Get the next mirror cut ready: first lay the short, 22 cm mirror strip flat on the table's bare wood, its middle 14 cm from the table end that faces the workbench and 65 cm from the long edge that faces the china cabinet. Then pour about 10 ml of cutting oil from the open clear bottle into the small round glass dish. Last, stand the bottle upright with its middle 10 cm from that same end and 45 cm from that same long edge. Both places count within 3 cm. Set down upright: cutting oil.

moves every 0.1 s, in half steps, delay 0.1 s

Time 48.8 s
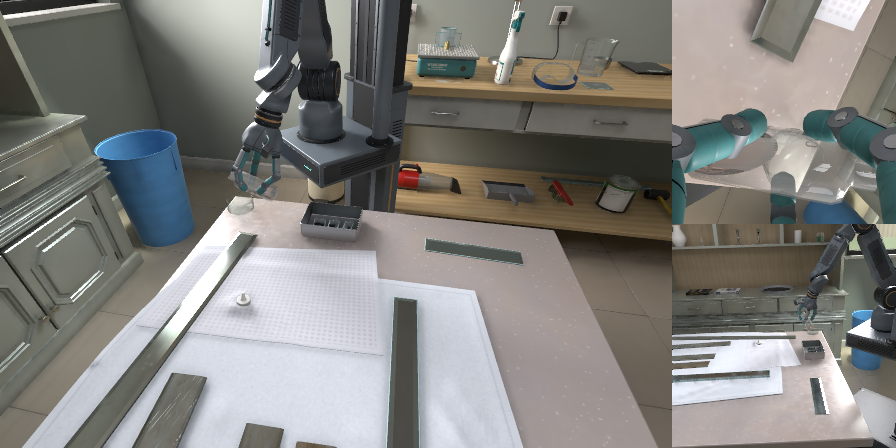C536 R453608439468593484409475534040t500479647i518512647m463521652e482486496

R492516562518520475500
R496518531511510462500
R497518514506504456500
R497516503503500456500
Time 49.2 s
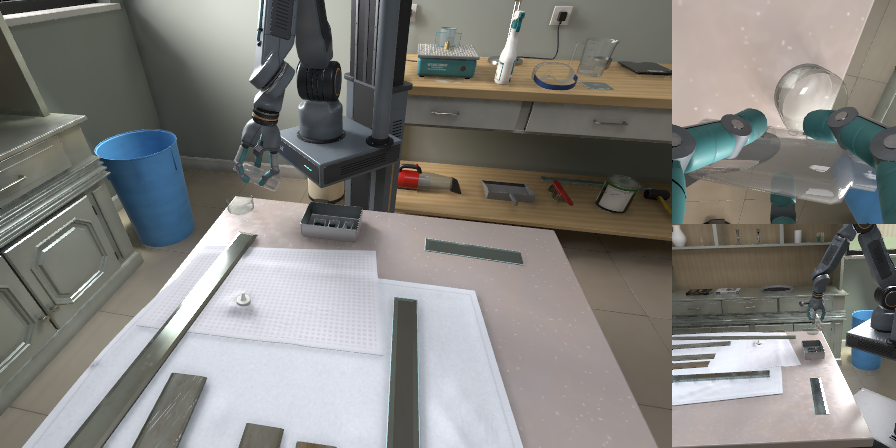C536 R452610452475597499413478544040t500479647i518512647m463521652e479486497

R496516498501500460500
R497512497500500467500
R497510500499500473500
hold
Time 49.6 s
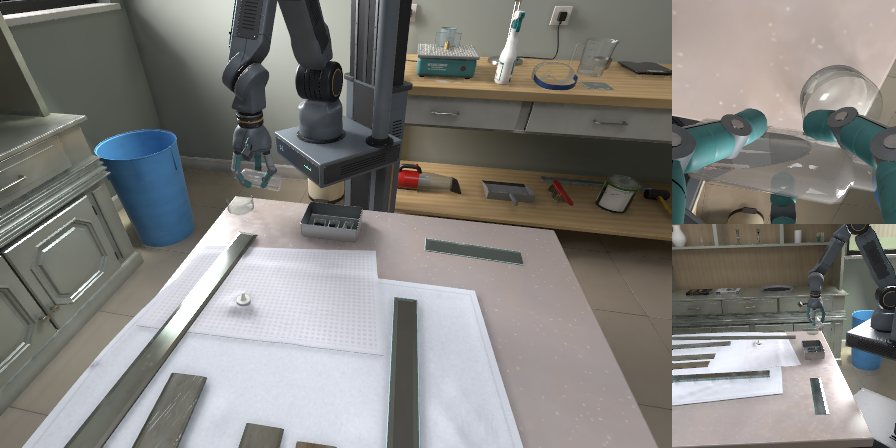C536 R452613452497600501410497544040t500479647i518512647m463521652e472488495

R499502501
hold
hold
hold
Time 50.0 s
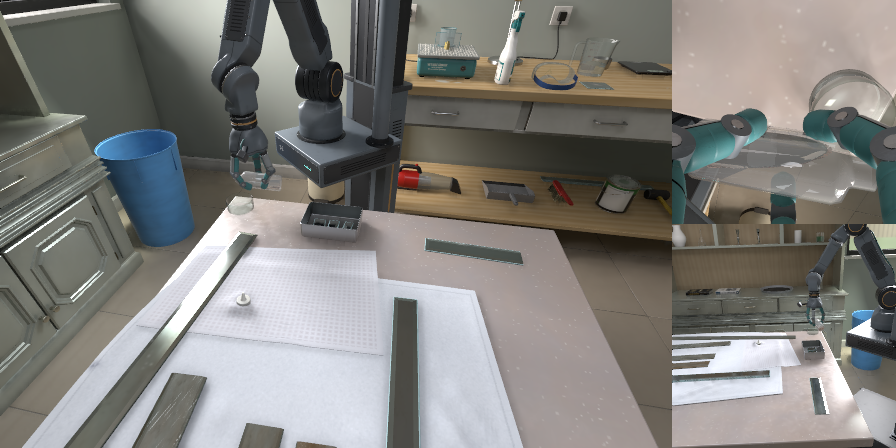C536 R452614452504600501410504544040t500479647i518512647m463521652e470489495

hold
hold
hold
hold
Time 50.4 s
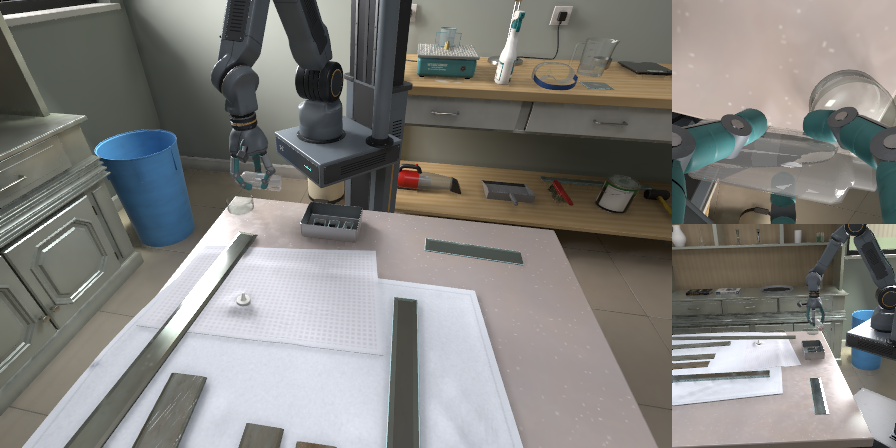C536 R452614452505600500410504544040t500479647i518512647m463521652e470489495

hold
R499500501500500497500
R499506501500500486500
R496512501501500475500
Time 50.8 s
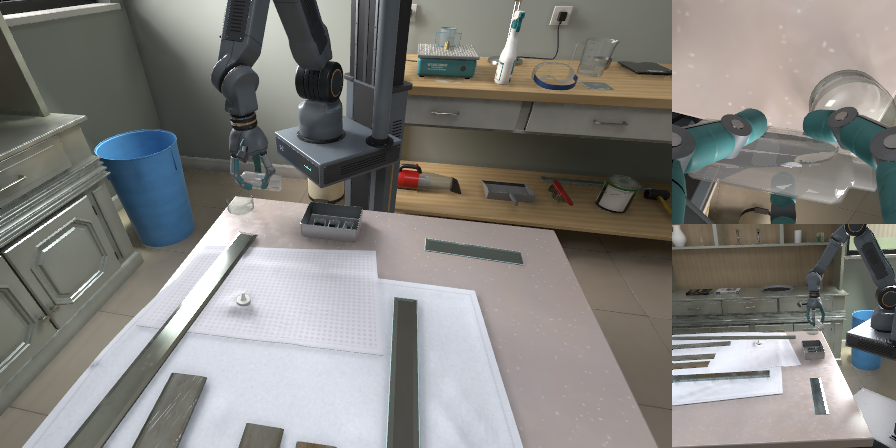C536 R452614452505600501410504544040t500479647i518512647m463521652e469489495

R494514500501500469500
R492514500503500468500
R492512500502500470500
R493508501502500473500
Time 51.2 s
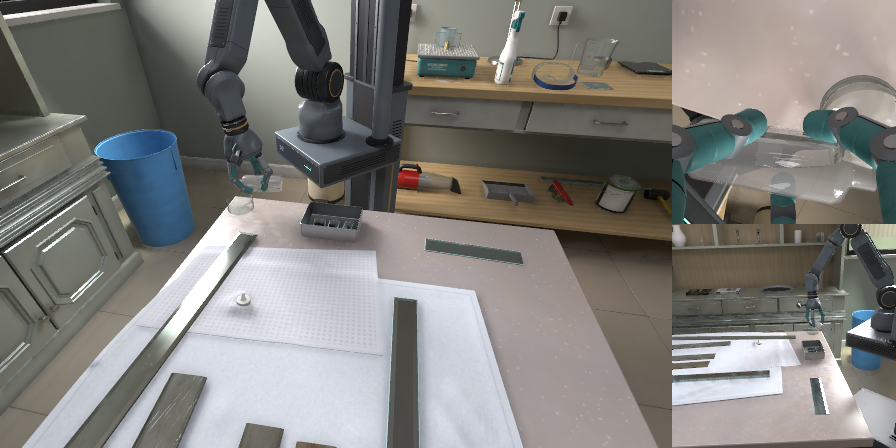C536 R452617452519598502412517544040t500479647i518512647m463521652e463492492

R496502501499500479500
R496498501499500484500
hold
hold
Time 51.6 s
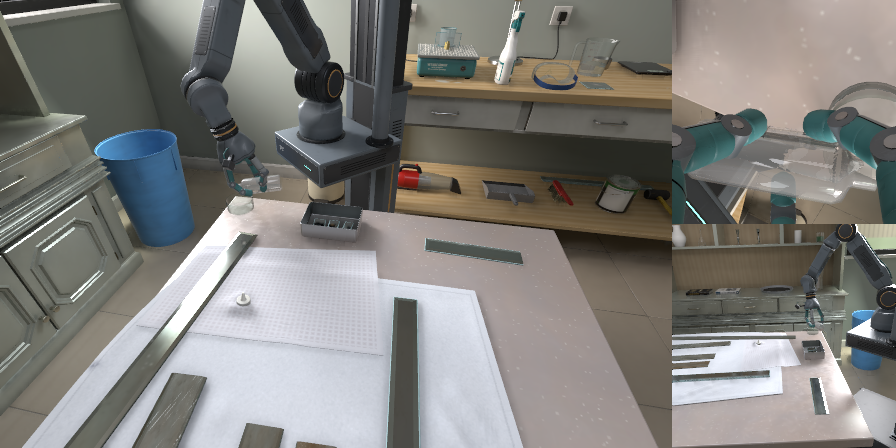C536 R451618452532595503414528544040t500479647i518512647m463521652e458495490

hold
hold
hold
hold
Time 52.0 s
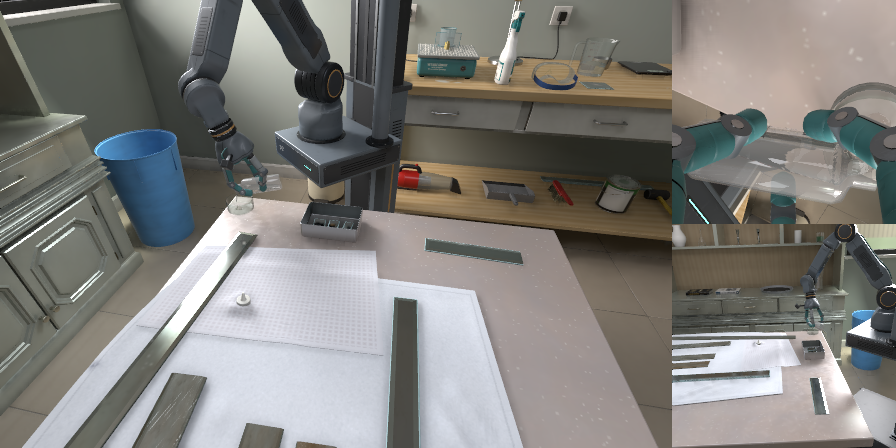C536 R451617452533594502415529544040t500479647i518512647m463521652e457496490

hold
hold
hold
hold
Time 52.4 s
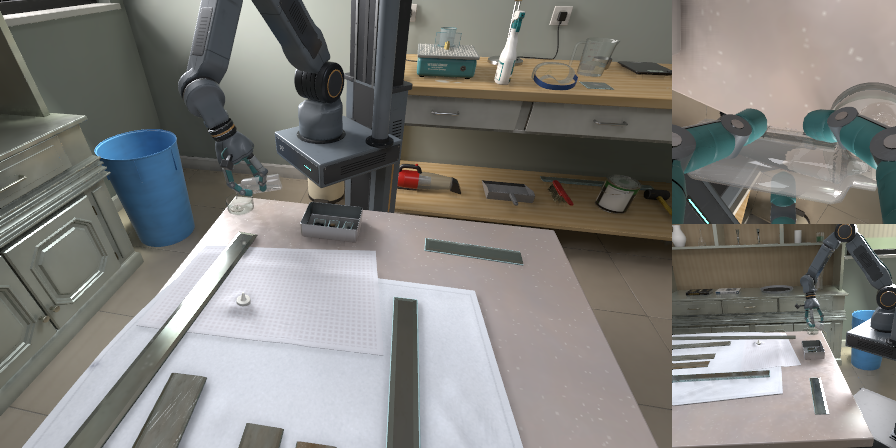C536 R451617452533594502415529544040t500479647i518512647m463521652e457496490

hold
hold
hold
hold
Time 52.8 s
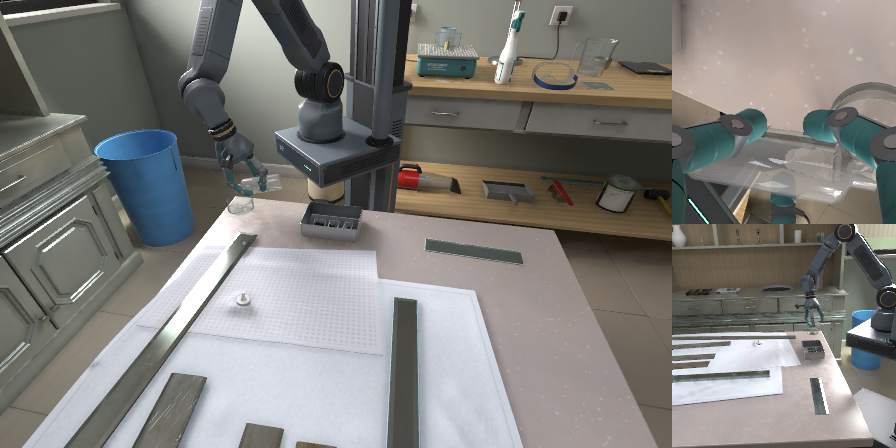C536 R451617452533594502415529544040t500479647i518512647m463521652e457496490

hold
hold
hold
hold
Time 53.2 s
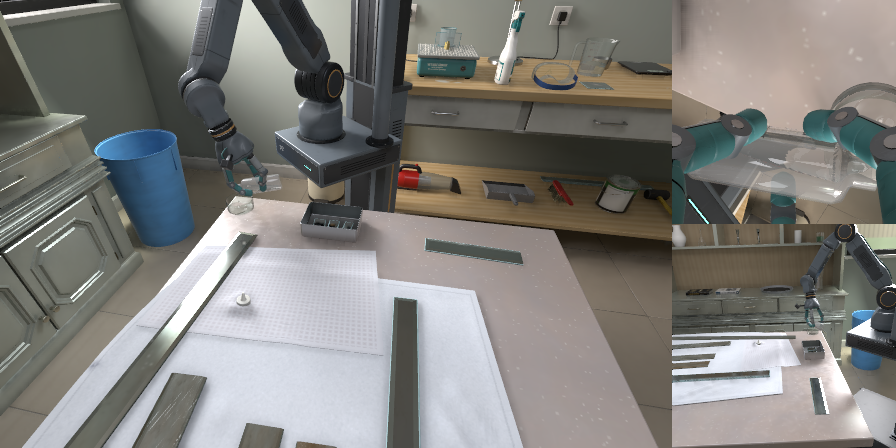C536 R451617452533594502415529544040t500479647i518512647m463521652e457496490

hold
hold
hold
hold
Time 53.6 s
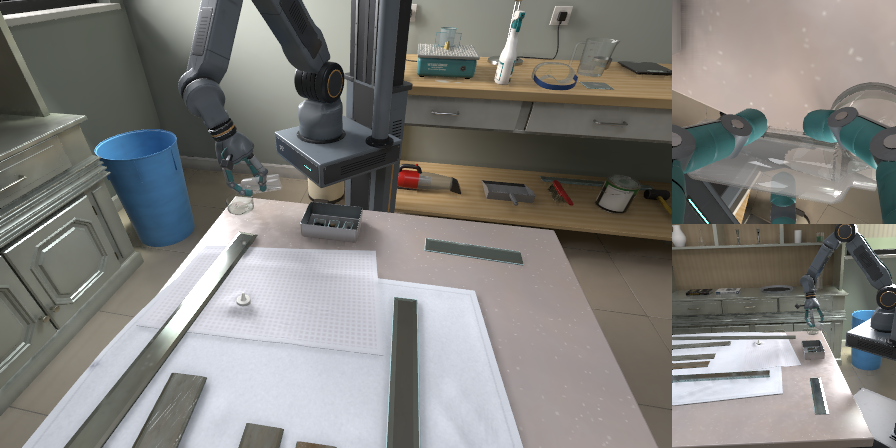C536 R451617452533594502415529544040t500479647i518512647m463521652e457496490

hold
hold
hold
hold
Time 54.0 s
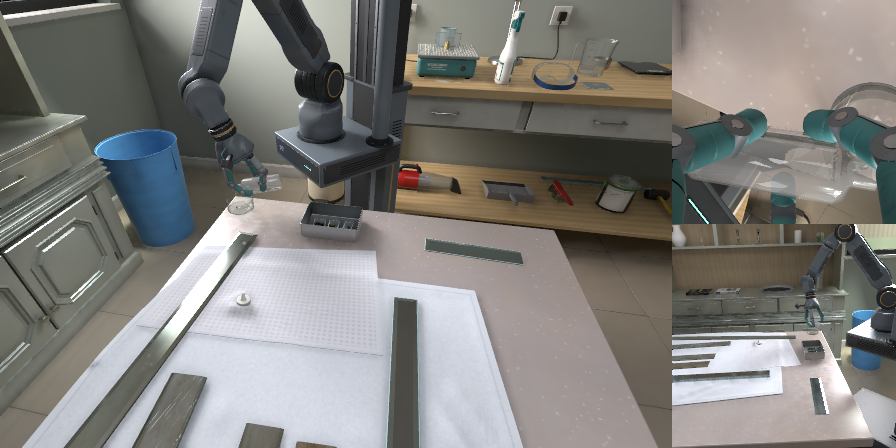C536 R451617452533594502415529544040t500479647i518512647m463521652e457496490

hold
hold
hold
hold
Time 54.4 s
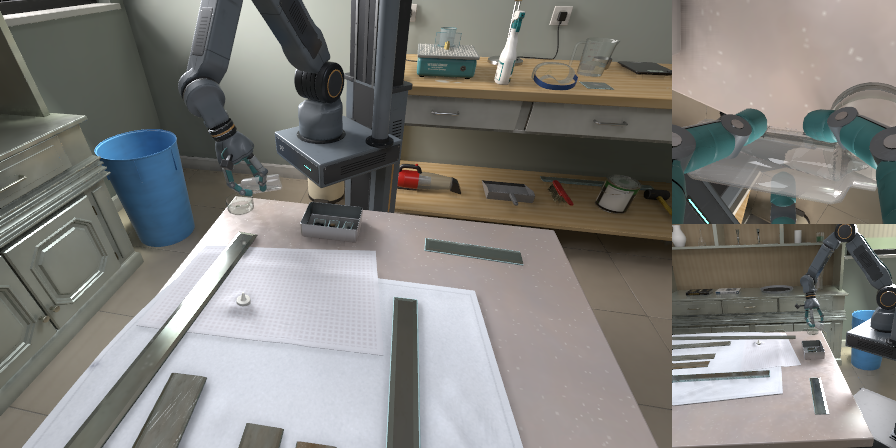C536 R451617452533594502415529544040t500479647i518512647m463521652e457496490

hold
hold
hold
hold
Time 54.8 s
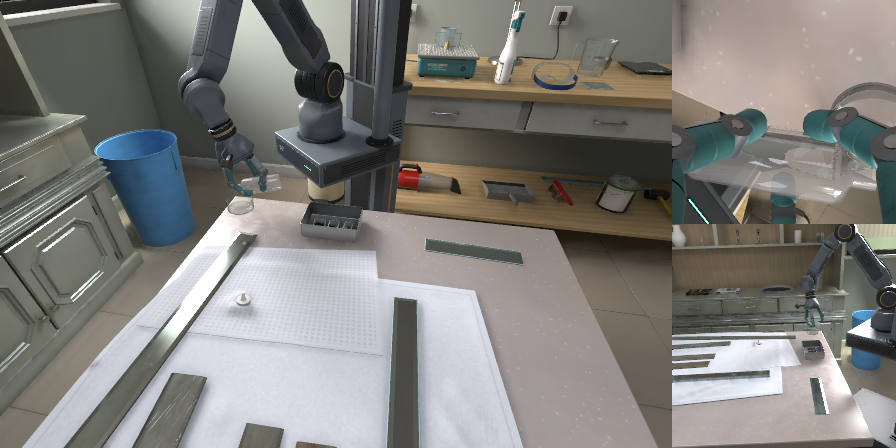C536 R451617452533594502415529544040t500479647i518512647m463521652e457496490

R501500501500500508500
R504500502499500517500
R507492502499500525500
R508484503497500532500
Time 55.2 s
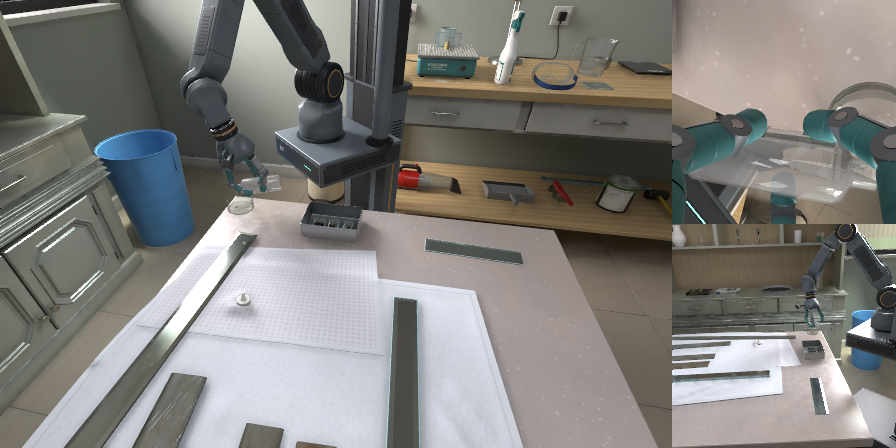C536 R451618452530595502414526544040t500479647i518512647m463521652e458495490

R508480500497500535500
R507480502497500532500
R506484500498500524500
R503488500498500515500
